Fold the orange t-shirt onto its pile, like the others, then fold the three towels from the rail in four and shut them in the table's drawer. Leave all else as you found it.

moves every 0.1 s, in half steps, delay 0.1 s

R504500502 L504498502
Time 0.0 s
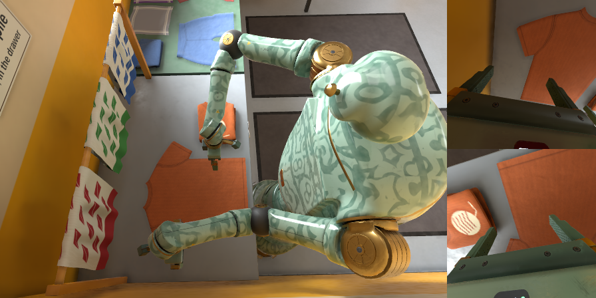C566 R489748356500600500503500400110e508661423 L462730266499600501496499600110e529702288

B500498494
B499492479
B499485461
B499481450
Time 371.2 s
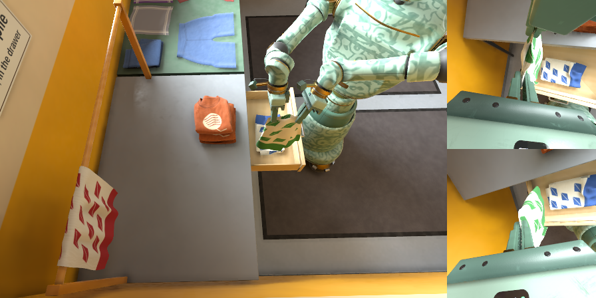C566 R544716380504593462500538593003e552709458 L568716380463586465500537593007e650638379

B493482514
B495487511
B497493506
hold
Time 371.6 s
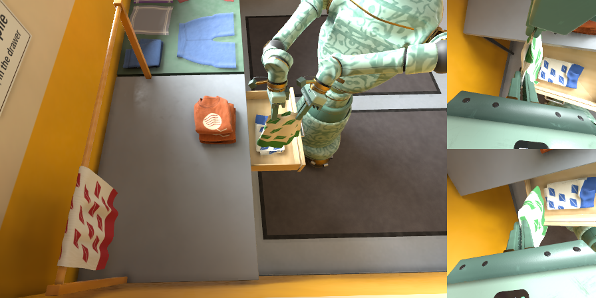C566 R544716382505592462497538592003e550709460 L568716383464586464496537593007e650638384

hold
hold
hold
hold
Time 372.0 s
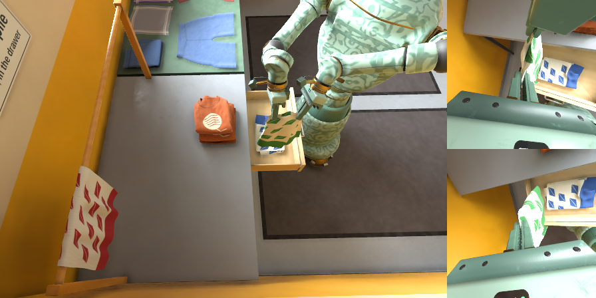C566 R545716382505593463497538593003e550709460 L568716383464586464496537593007e650638384

hold
hold
hold
hold
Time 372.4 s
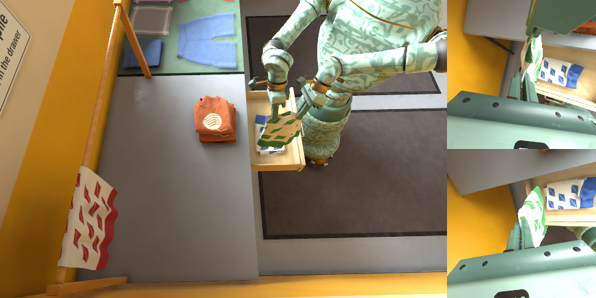C566 R545716382505593462497538593003e550709460 L568716383464586464496537593007e650638384

hold
hold
hold
hold
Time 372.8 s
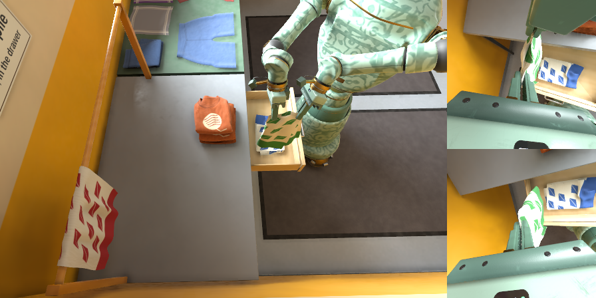C566 R545716382505593462497538593003e550709460 L568716383464586464496537593007e650638384

hold
hold
hold
hold
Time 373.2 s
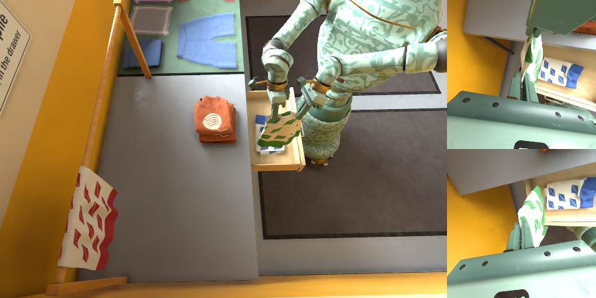C566 R545716382505593462497538593003e550709460 L568716383464586464496537593007e650638384

hold
hold
hold
hold
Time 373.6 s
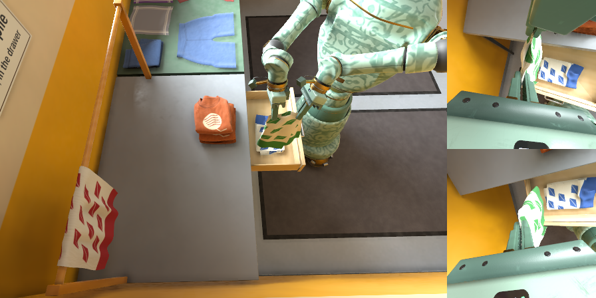C566 R545716382505593462497538593003e550709460 L568716383464586464496537593007e650638384

hold
hold
hold
R501514494 L502512495
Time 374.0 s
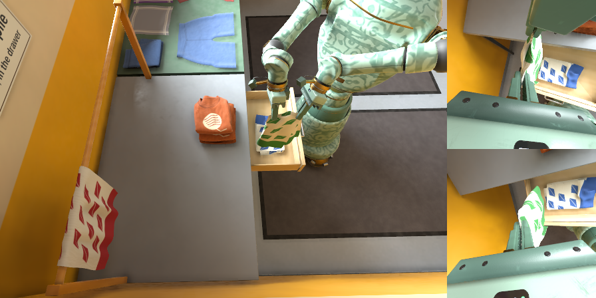C566 R545716382505593462497538593003e550709460 L568716383464586464496537593007e650638384

R501524487 L503522488498498499500
R502532486 L503528484499498497500
R501532487 L500530485
R501534487 L502534486498502499500
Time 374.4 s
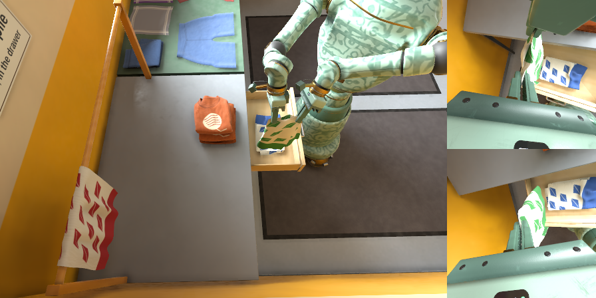C566 R545721379505593463497537593003e552712459 L568721380465586463496538593007e649641383

R501536487497500501500 L502536486498502499500
R501540487497502501500 L503538488499500497500
R500540489497502501500 L502540490
R501542492 L501542492496500498500e493526490
